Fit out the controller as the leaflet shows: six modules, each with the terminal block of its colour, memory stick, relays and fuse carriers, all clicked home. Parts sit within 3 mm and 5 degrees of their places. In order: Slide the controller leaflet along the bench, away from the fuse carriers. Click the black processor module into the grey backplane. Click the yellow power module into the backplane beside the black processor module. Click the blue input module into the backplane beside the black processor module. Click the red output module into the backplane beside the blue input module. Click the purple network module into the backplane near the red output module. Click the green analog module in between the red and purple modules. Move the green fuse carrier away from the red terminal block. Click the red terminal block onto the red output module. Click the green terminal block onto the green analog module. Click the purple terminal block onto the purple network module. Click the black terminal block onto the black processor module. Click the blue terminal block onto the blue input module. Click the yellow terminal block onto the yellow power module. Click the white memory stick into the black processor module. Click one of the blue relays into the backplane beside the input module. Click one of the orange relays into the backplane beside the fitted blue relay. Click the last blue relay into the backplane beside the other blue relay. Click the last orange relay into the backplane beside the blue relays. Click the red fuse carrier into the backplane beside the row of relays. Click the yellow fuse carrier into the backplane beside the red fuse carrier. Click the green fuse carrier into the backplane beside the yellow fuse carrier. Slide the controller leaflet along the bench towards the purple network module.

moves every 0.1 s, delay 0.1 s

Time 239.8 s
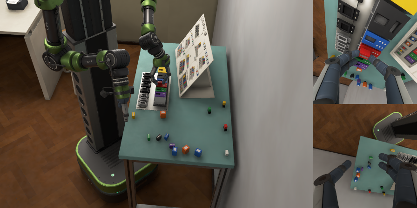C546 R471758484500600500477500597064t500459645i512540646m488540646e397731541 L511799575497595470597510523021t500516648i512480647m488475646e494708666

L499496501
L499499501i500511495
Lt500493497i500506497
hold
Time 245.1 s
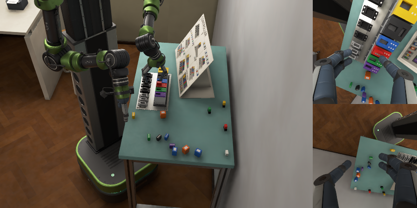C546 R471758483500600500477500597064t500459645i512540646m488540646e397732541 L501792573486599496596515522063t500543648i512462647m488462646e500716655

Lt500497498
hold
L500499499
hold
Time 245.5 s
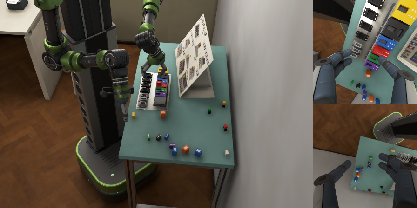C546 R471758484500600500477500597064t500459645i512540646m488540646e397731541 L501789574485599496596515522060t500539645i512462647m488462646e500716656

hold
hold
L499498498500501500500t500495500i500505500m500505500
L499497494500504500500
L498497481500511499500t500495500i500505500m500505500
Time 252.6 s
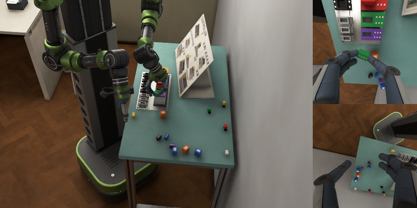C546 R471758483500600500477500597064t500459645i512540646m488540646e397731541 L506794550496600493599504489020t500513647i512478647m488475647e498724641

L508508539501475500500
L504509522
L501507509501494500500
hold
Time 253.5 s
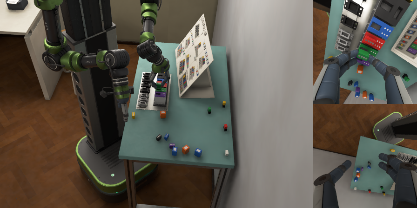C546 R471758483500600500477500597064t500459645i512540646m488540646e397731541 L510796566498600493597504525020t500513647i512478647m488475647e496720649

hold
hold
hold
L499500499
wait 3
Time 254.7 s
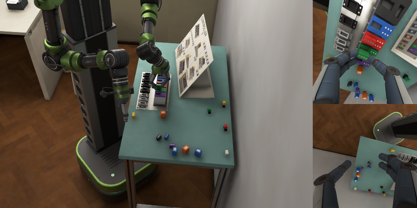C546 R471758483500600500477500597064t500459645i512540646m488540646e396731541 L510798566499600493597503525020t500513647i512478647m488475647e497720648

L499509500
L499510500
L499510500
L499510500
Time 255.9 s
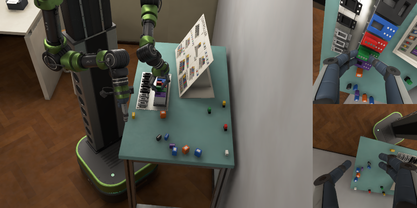C546 R471758484500600500477500597064t500459645i512540646m488540646e396731541 L510802566499600493597503525020t500513647i512478647m488475647e497721648

L499497500
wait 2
L499499500t500492497i500512497
L499500500t500499500i500501500
Lt500501500i500499500m500498500
L499499500t500503500i500497500m500497500
L499496500t500504499i500496499m500495500
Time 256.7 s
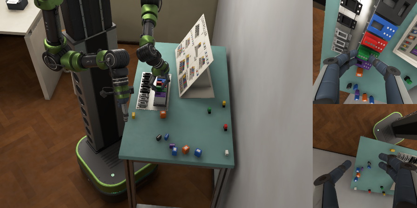C546 R471758484500600500477500597064t500459645i512540646m488540646e397731541 L510801566499600493597503524023t500515648i512476648m488474647e497721648

L500492499t500511499i500493499m500492500
L501489495t500519498i500488499m500487500
L503489486t500515499i500492500m500491500
L506492467t500508499i500498500m500497500
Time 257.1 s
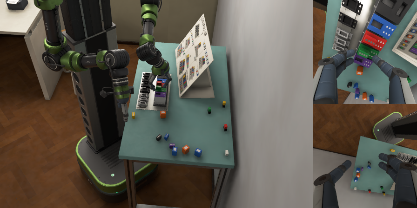C546 R471758483500600500477500597064t500459645i512540646m488540646e396731541 L510799565499600493597503525047t500529646i512467647m488464647e497721648

L509498448i500502500m500503500
L512503430m500506500
L514506420
L516508415
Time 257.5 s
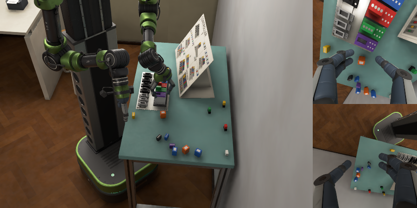C546 R471758484500600500477500597064t500459645i512540646m488540646e396731541 L513798548499600493597503525050t500534646i512467647m488465647e494727635

L517509414500500499500
L516510415
L516511415
L516512416500499499500
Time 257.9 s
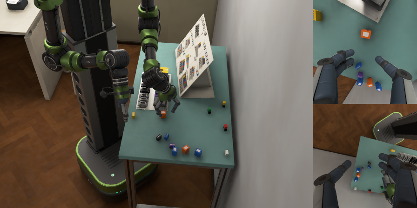C546 R471758483500600500477500597064t500459645i512540646m488540646e396731541 L518802520499600494597502525049t500534646i512467647m488467647e494732608

L515513417
L513513426
L511513438
L508510459
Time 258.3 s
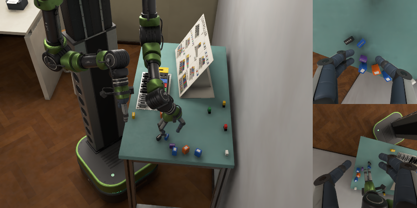C546 R471758483500600500477500597064t500459645i512540646m488540646e396731541 L523806493500600494597502525049t500534646i512467647m488467647e497729578

L504507478
L502503492
hold
L500500500
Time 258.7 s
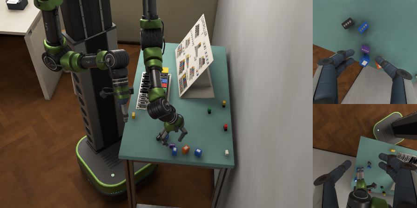C546 R471758483500600500477500597064t500459645i512540646m488540646e396731541 L524809485500600494597501525049t500534646i512467647m488467647e499724565

hold
hold
hold
hold
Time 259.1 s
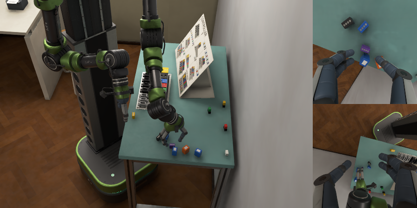C546 R471758483500600500477500597064t500459645i512540646m488540646e396731541 L524809485500600494597502525049t500534646i512467647m488467647e499724564

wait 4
L500499502
hold
hold
hold
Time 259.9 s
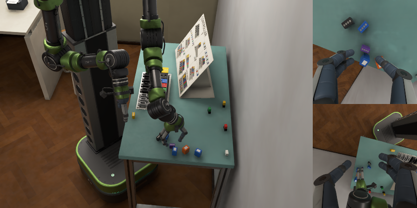C546 R471758483500600500477500597064t500459645i512540646m488540646e396731541 L524809485500600494597502525049t500534646i512467647m488467647e499724565

hold
L500506501t500495500i500505500m500506500
L500513501
L500520502t500495500i500506500m500506500
L500522502t500497499i500503499m500503499
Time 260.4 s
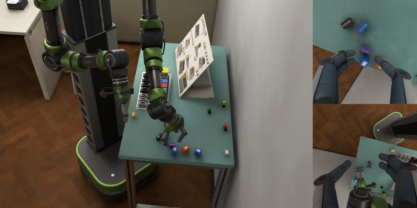C546 R471758483500600500477500597064t500459645i512540646m488540646e396731541 L524811485500600494597502525042t500530646i512470647m488471647e499724564

L500520501t500489497i500509498m500509498
L500515501t500496499i500503499m500504499
Lt500491498i500507499m500508498
L500503501t500504502i500498501m500497501
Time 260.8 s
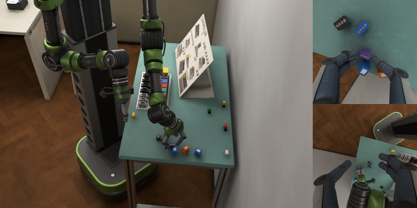C546 R471758483500600500477500597064t500459645i512540646m488540646e396731541 L525818485500600494597502525028t500522644i512477646m488478646e499722561

hold
hold
hold
hold
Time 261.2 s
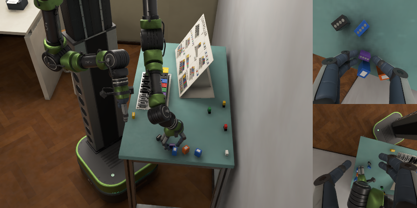C546 R471758483500600500477500597064t500459645i512540646m488540646e396731541 L525819485500600494597502525033t500526646i512476646m488476647e499722560

Lt500485500i500511500
Lt500483498i500515497
Lt500482497i500516496
Lt500480494i500518493
Lt500479492
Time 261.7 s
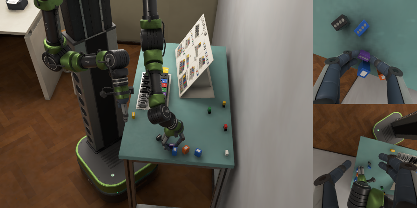C546 R471758483500600500477500597064t500459645i512540646m488540646e396731541 L525819485500600494597502525021t500516646i512480647m488475647e499722560

Li500520493
Lt500483493i500522492
Li500524492
Lt500485494i500524491
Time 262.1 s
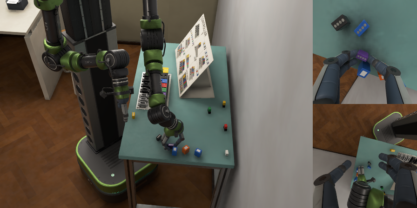C546 R471758483500600500477500597064t500459645i512540646m488540646e396731541 L525819485500600494597502525019t500512646i512477648m488475647e499722560

hold
hold
L499494501
L499488502
L497478510
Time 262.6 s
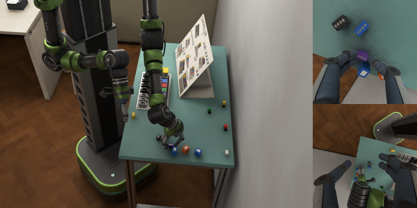C546 R471758483500600500477500597064t500459645i512540646m488540646e396731541 L525818485500600494597502525019t500512646i512477648m488475647e499722560

L496471520
L492467537
L489467551500500501500
L486470564
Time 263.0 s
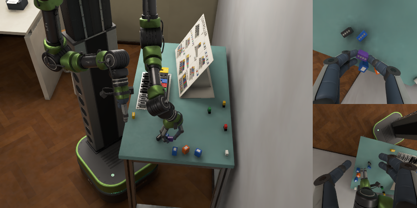C546 R471758483500600500477500597064t500459645i512540646m488540646e396731541 L523809492500600494597501525019t500512646i512477648m488475647e498727570

L484473572
L483478577
L483481578500500501500
L483485579
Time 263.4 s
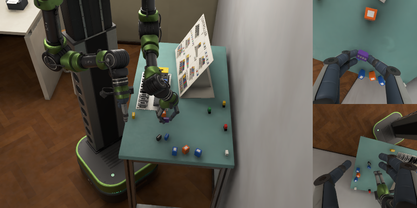C546 R471758483500600500477500597064t500459645i512540646m488540646e396731541 L518800514499600493597502525019t500512646i512477648m488475647e495732596

L483487579
L483490579
L483492577
L485496567
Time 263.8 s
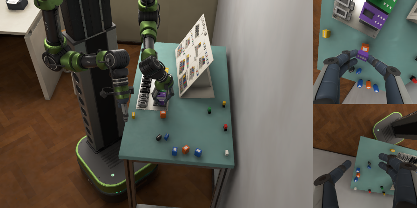C546 R471758483500600500477500597064t500459645i512540646m488540646e397731541 L513796540499600493597503525019t500512646i512477648m488475647e494730622

L488499554500500501500
L492501535
L495502519
L498502508
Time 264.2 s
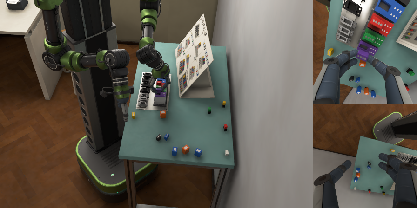C546 R471758484500600500477500597064t500459645i512540646m488540646e397731541 L510796557498600493597504525019t500512646i512477648m488475647e496725640

hold
hold
L499500501
hold
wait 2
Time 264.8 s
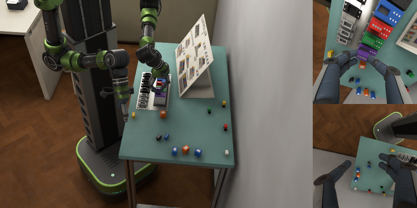C546 R471758483500600500477500597064t500459645i512540646m488540646e397731541 L509796558498600493597504526019t500512646i512477648m488475647e496724642

hold
hold
hold
L499500499
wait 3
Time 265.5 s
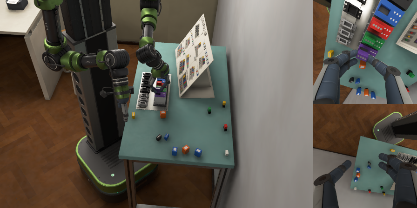C546 R471758483500600500477500597064t500459645i512540646m488540646e396731541 L509796558498600493597504526019t500512646i512477648m488475647e496724642

L500503500501500501500
L501506500501500502500
L501508500
L500508500
L500508501
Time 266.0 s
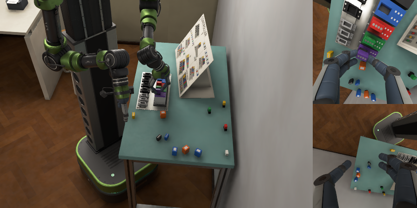C546 R471758483500600500477500597064t500459645i512540646m488540646e396731541 L509798558496600494597505526019t500512646i512477648m488475647e495724641

L499509501
L500510500
L499510500
L500510500
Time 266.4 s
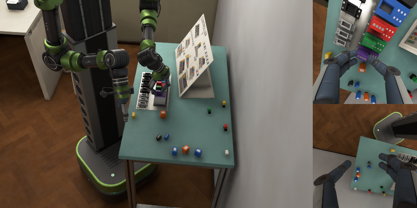C546 R471758483500600500477500597064t500459645i512540646m488540646e396731541 L509801558496600494597505526019t500512646i512477648m488475647e495725640

L499511500
hold
hold
L500505500
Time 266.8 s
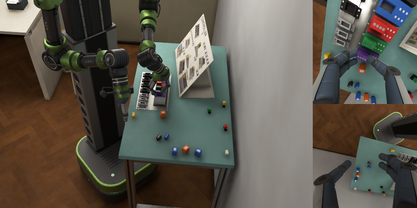C546 R471758484500600500477500597064t500459645i512540646m488540646e396731541 L509802558496600494597505526018t500511646i512477647m488475647e495725640

L500501500
L499498500
L499496500
L499496500
hold
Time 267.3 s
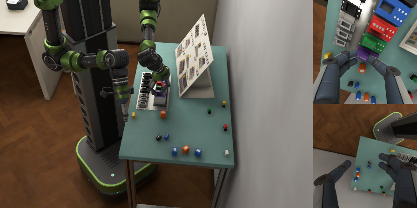C546 R471758484500600500477500597064t500459645i512540646m488540646e396731541 L509802558496600494597505525019t500512646i512477647m488475647e495725640

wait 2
L500499500t500492497i500513496
L500500500t500499500i500499500
Lt500501500i500498500m500498500
L499498500t500503500i500498500m500497500
L499493500t500504500i500497500m500495500
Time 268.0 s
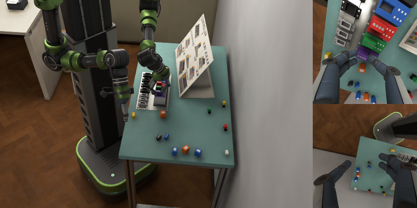C546 R471758483500600500477500597064t500459645i512540646m488540646e397731541 L510801558496600494597505525021t500513647i512474648m488475647e495725640

L499485500t500512499i500493499m500492500
L500471501t500521499i500486499m500485500
L500457501t500521499i500486499m500485500
L500447501i500492500m500491500
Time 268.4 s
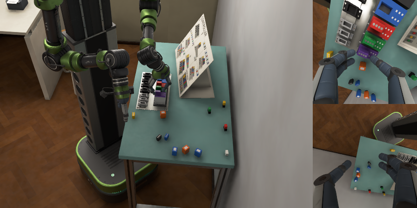C546 R471758483500600500477500597064t500459645i512540646m488540646e396731541 L509797557496600494597505526041t500525646i512467647m488466647e495724641

L499445501i500499500m500499500
L499454501i500502500m500503500
L499467501m500504500
L499482500
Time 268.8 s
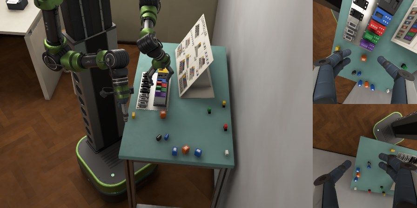C546 R471758483500600500477500597064t500459645i512540646m488540646e396731541 L510782558496600494597505526062t500539646i512460647m488458647e495723643

L500492500
hold
hold
hold
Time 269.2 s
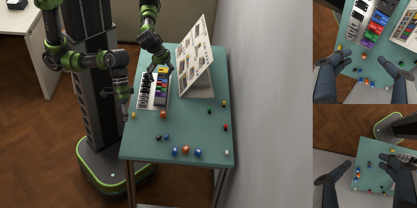C546 R471758483500600500477500597064t500459645i512540646m488540646e397731541 L510776558496600494597505526061t500539646i512461647m488461647e495724642

hold
B500499504
B499498510
B497497518
B496495525
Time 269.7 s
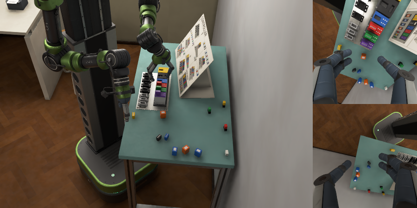C546 R473758484500600500475500597064t500459645i512540646m488540646e397731540 L510776559496600494596505527061t500539646i512461647m488461647e494724643

B496494533
L498499501 B495492540
B494491547
B493489554
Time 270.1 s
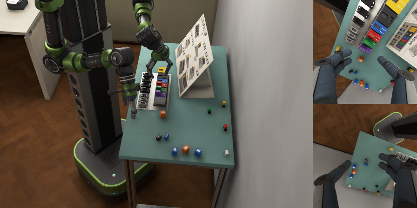C546 R479758488500600500466500594064t500459645i512540646m488540646e398731536 L508776566497600494593505537061t500539646i512461647m488461647e486724647

B492489560
B491488565
B491486570
B491485575
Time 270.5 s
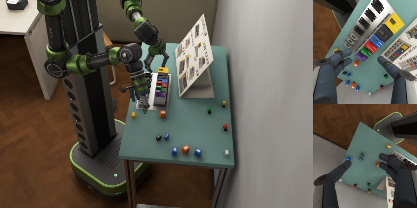C546 R489758495500600500450500586064t500459645i512540646m488540646e401731529 L505776577498600493585505552061t500539646i512461647m488461647e469724654

B490484579
B490484583
B490483585
B490483587
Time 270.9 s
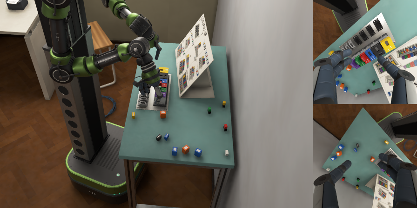C546 R499758506500600500434500575064t500459645i512540646m488540646e406731521 L498776589499600493573505568061t500539646i512461647m488461647e445724657

B489483589
B489483590
B489482590
B489482589
